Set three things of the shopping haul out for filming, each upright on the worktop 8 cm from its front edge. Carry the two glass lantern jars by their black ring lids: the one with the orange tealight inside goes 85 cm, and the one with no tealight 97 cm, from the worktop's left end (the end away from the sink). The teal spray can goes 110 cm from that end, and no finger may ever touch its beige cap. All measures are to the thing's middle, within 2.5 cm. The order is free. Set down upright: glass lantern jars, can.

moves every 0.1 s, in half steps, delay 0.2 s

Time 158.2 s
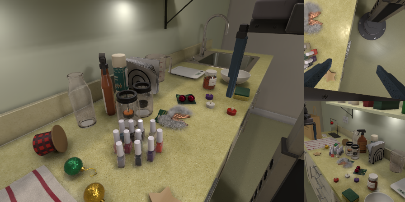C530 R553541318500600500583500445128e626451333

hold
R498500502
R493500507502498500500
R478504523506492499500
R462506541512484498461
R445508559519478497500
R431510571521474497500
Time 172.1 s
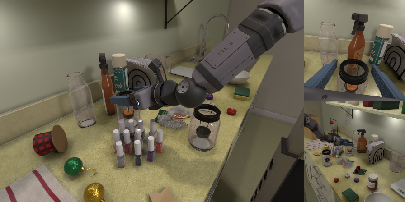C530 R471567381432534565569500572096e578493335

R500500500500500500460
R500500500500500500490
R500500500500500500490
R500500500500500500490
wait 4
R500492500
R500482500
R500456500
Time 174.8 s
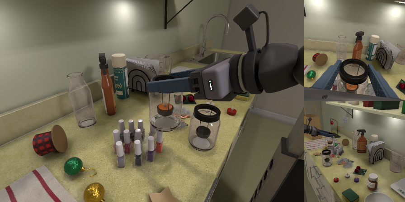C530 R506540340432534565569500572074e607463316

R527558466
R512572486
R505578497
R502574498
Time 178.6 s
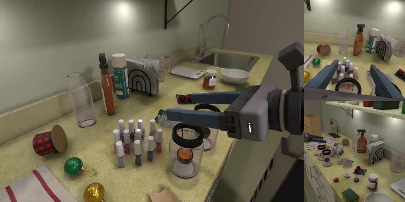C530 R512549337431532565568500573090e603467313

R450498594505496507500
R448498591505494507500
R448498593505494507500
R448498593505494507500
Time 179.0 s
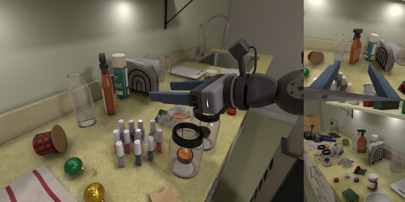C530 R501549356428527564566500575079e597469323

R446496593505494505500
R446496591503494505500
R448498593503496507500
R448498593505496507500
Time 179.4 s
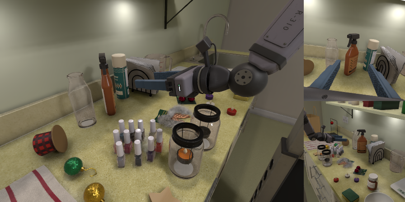C530 R491548374425522562563500577079e593472331

R446496593505494507500
R446496591505494507500
R448496591505494507500
R449498587505494507500
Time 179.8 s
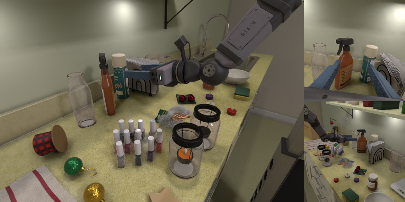C530 R478547397421516560560500580079e586480346

R456498576503496505500
R465498560503496505500
R477496535
R489500517
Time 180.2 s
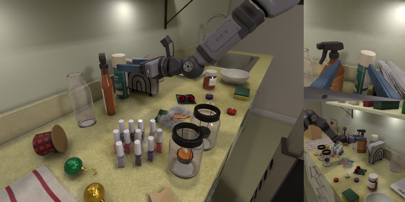C530 R470547413419512558558500581079e583487354

R495498505
hold
R500500500
hold
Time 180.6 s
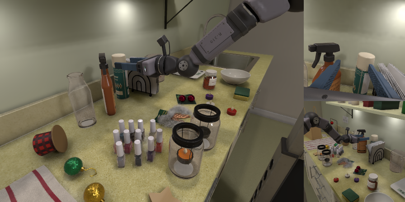C530 R468547416419511557557500582079e582491357

hold
R500508500e500508500
R500522500e500524500
R500538500e500540500
R498548500e498548500
R500554500e496550501
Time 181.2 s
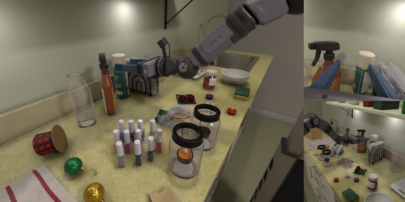C530 R468550417419511557557500582079e582495357

R500548500e498546502
R500544500e500542500
R500540500e500542500
R500540500e500542500
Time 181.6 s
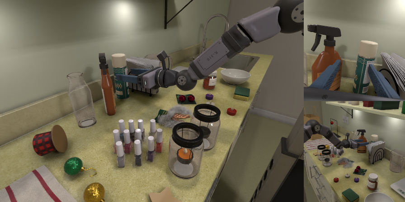C530 R468560416419511557557500582079e581503357

R500542500e500542500
R500536500e502538500
R500522500e504526499
hold
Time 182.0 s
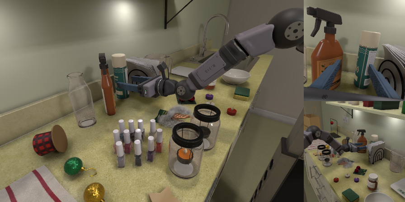C530 R468570416419511557557500582079e581514357

hold
hold
hold
hold
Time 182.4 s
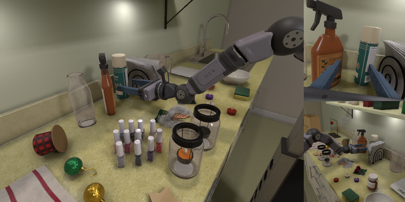C530 R468572416419511557557500582079e582516357

R499502506
R500506514500502500500
R500514528500508500500
R500518540500512500500
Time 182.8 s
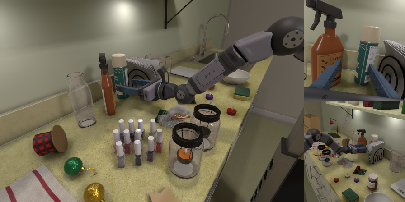C530 R468572417419511557558500582079e582516358

R499520546500512500500
R498518544500510500500
R493512535500506500500
R486506526
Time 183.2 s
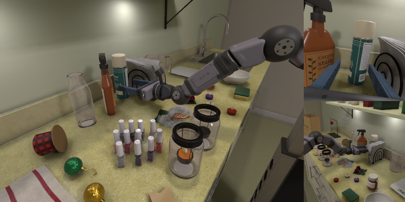C530 R468576426423511563564500577079e580523360

R478502525500502500500
R470502526
R466502527
R468502528
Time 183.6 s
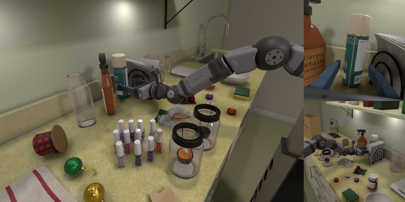C530 R464577432425511565566500575079e578531362

R470502526
R474502523
R482500514
R491498505
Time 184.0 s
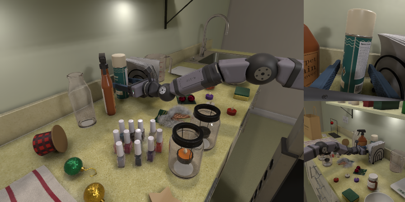C530 R458577437425511566566500575079e577541364

R496498501
hold
hold
R500500500500498500460
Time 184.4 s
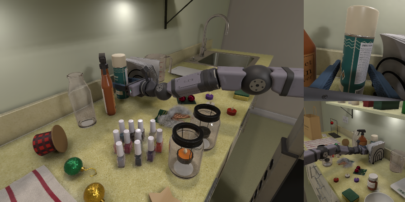C530 R456577439425511566566500575079e577549364

R500500498500500500460
R500500500500500500460
R500500498500500500490
R500500500500500500490
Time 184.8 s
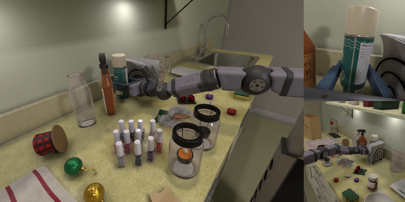C530 R456577439425511565566500575065e577548365

R500500500500500500490
hold
hold
hold
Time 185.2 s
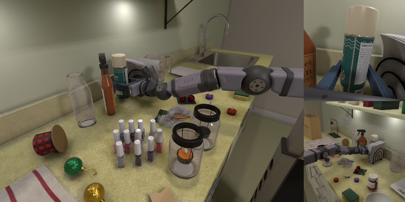C530 R456577439425511565566500575065e577548365

hold
R500494498
R501488494
R508484485
R518484472
R529486456
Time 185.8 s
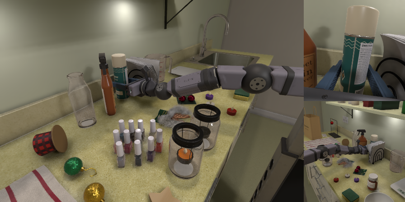C530 R456576439425511565566500575065e577543364

R538484445
R541468441
R540450445
R538436449
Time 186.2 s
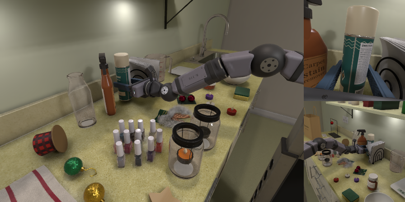C530 R462574428425511565565500576065e579525359

R538428449
R538424447
R542428448
R553442453500504500500
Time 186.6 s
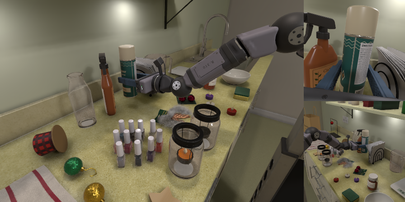C530 R470560417425511565565500576065e586507352

R567460459500508500500
R580480461500512500500
R590494465502516500500
R596500468502518500500
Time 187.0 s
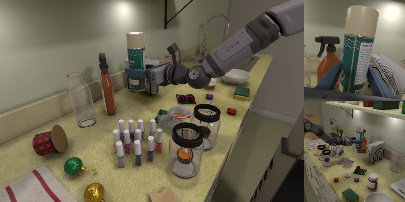C530 R483550407427511567568500574065e595494346

R598502468500516500500
R598502468500516500500
R600502468500518500500
R600502468500518500500
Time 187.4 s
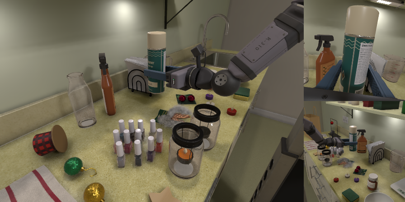C530 R503550399435511575575500566065e604487340

R600502468500516500500
R600502468500516500500
R600502468500518500500
R598502466500518498500
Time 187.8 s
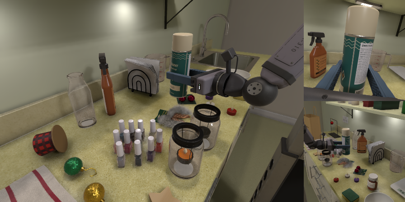C530 R524551391443510582582500557065e612482334

R598504466500518498500
R593510469500516500500
R585520472502514500500
R559538480502512498500
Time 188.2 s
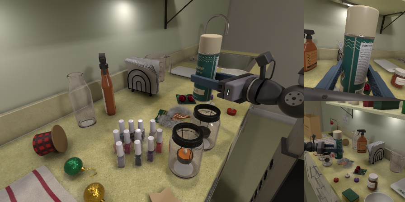C530 R542551385452511587588500548065e618480331

R536556489500508498500
R515566496
R504568499
R500564500
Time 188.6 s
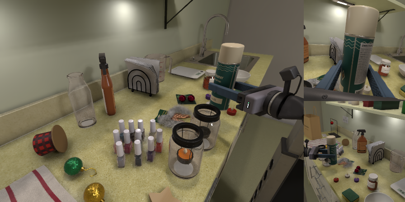C530 R556561380459510591591500541065e611484324

R500556500
R502536500
R502518500
hold
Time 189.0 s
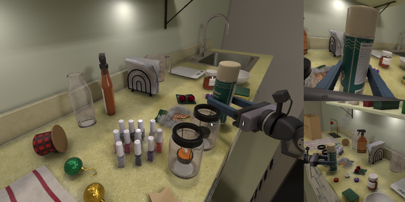C530 R556574380459510591591500541065e600492320

R500502500
hold
hold
hold
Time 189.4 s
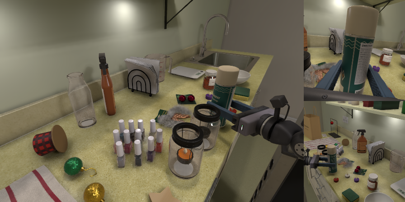C530 R556575380459511591591500541065e599493320

R502502500
R500508500
R500510500
R500510498
R500510498
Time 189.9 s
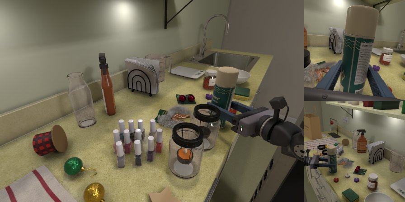C530 R556577380459511591591500541065e598494319

R500512500
R500500500
hold
R500498500
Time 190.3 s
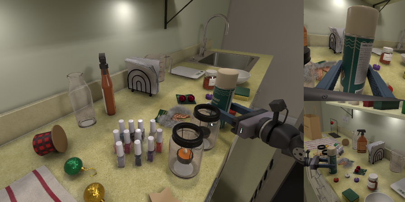C530 R556578380459510591591500541065e597495319

hold
hold
hold
R500500500500500500519
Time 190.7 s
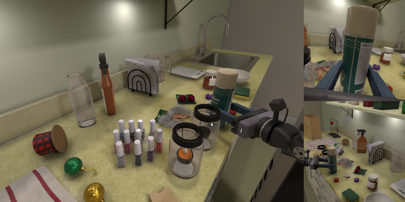C530 R556578380459511591591500541065e598495319

hold
hold
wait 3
R503500496
R506498489
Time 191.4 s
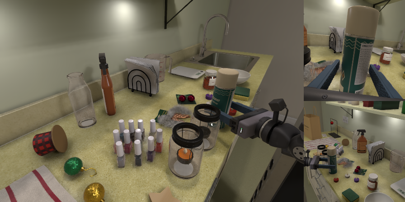C530 R556578380459511591591500541084e597495319

R512492473
R519486456
R524484447
R527482441
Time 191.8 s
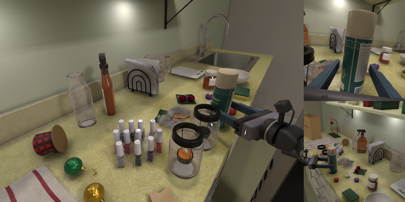C530 R559576374459511591591500541084e601493315

R529482442
R527482441
R524484445
R521486451
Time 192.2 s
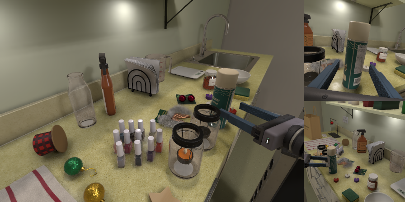C530 R564573363459511591591500541084e607491310

R515490468
R507496483
hold
R500500500
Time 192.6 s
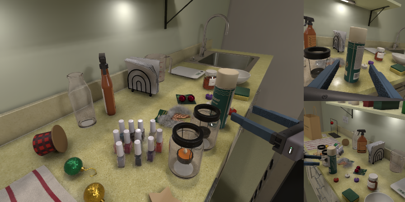C530 R568570354459511591591500541084e614489305

hold
hold
R500500500
hold
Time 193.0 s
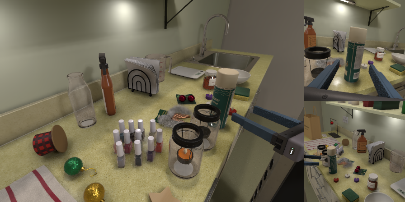C530 R568570354459511591591500541084e614489305

hold
hold
hold
hold
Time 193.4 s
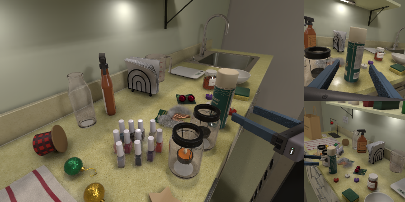C530 R568570354459511591591500541084e614489305

done
